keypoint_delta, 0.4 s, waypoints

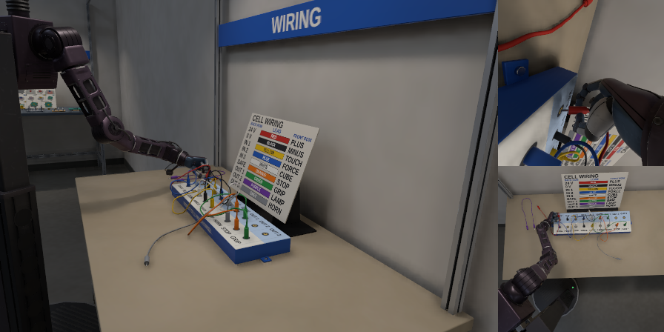R -152 409 1389, 59 47 -66, 74 0 67, 1, tips 12 28 90, 21 46 92, 6 38 52, -8 37 46, -18 36 42. Base. Camera 481, 1 25 97, 100 -3 0

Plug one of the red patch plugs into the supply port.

R500501500502501502496501496t504512495i496489493m500500501r500500500l500500500 B500500500
